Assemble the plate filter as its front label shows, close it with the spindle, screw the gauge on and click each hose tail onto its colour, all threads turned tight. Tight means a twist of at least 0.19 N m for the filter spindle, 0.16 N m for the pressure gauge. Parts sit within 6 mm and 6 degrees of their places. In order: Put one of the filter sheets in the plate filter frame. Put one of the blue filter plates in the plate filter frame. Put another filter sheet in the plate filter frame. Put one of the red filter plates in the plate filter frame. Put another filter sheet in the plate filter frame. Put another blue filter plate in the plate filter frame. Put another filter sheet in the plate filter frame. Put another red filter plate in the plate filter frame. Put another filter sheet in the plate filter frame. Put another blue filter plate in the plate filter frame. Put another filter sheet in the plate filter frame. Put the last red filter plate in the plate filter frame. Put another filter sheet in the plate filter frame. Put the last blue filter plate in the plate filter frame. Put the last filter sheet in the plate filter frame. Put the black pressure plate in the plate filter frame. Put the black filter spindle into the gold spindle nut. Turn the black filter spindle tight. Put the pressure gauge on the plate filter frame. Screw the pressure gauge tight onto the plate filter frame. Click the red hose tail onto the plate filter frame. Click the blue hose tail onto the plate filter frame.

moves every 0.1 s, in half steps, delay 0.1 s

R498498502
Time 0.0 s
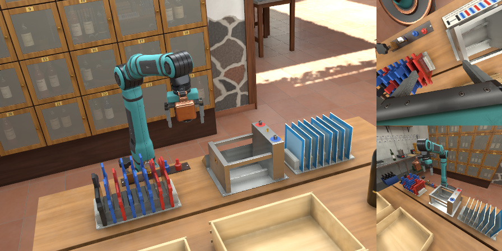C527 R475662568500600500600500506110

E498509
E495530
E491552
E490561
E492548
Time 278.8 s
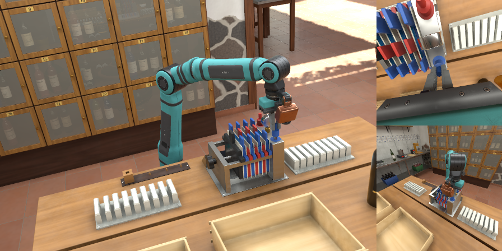C527 R558677566500600500597500526012

R498510501
R498510501
R498510501
R498514501
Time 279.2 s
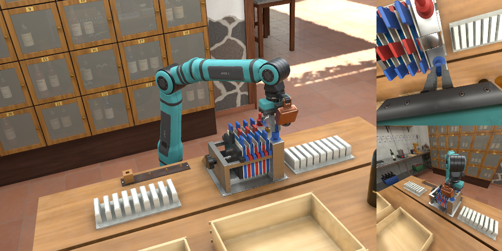C527 R558678566500600500597500526012

R499518502
R499520502
R499520502
R498524501
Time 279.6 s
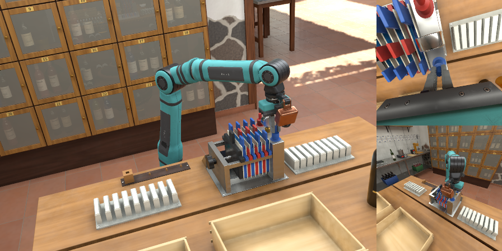C527 R558679566500600499597500526012

R498528501
R499530502
R499532502
hold
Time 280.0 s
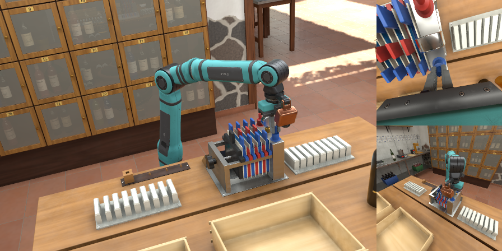C527 R558680566501600499597499526012

R499496502500500500500
R499492502500500500500
hold
hold
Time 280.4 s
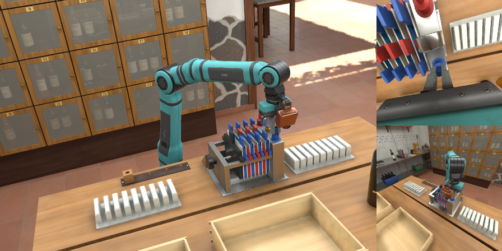C527 R558681566500600500597500526012

hold
hold
R498490501500500500500
R498488501
hold
hold
R497496503500500500500
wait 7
R498496501500500500524
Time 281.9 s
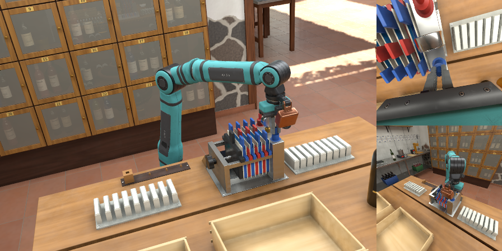C527 R558681566499600500597501526012

hold
hold
hold
hold
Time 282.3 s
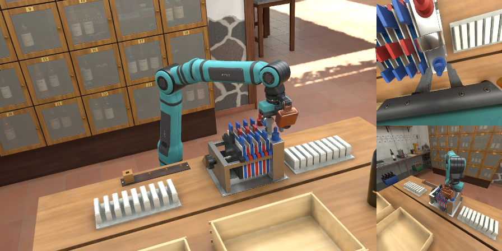C527 R558680566499600500597501526036

R498486501
R497464503499500498500
R497438503
R497418503
R490416508
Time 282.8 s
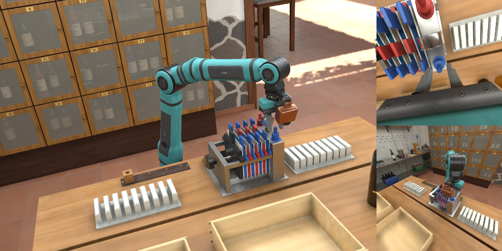C527 R558676566500600500597500526036

R477426515
R455442527
R431454540
R417466548
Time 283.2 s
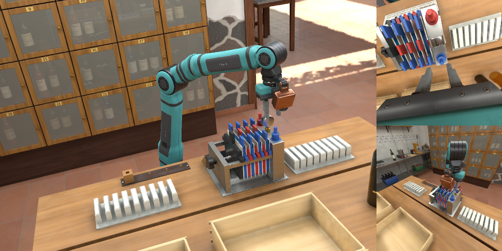C527 R556664567500600500597500526036

R414470550
R427478542
R446482533
R466488520
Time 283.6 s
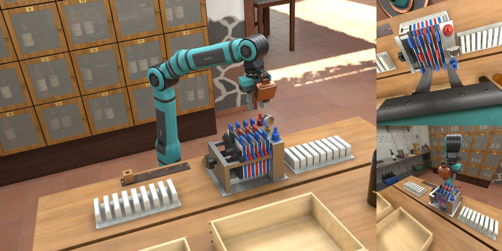C527 R542658575501600499597500526036

hold
R493498504
hold
hold
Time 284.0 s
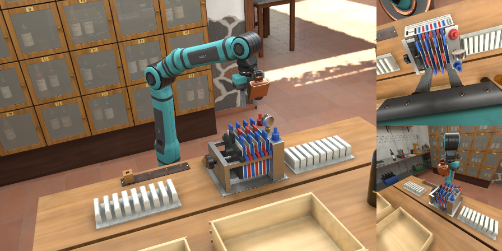C527 R537656578500600500597500526036

hold
hold
hold
hold
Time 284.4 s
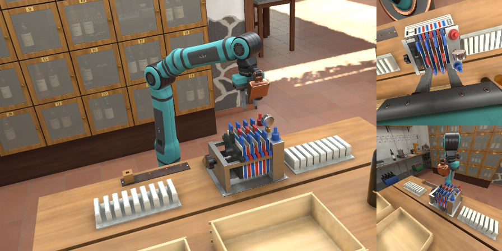C527 R536656578500600500597500526036

hold
hold
hold
hold
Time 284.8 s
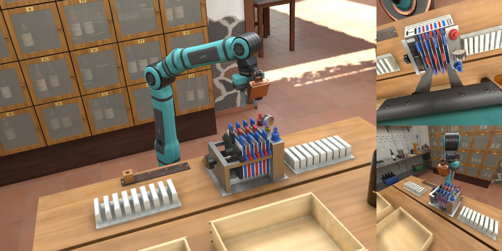C527 R536656578500600500597500526036

done
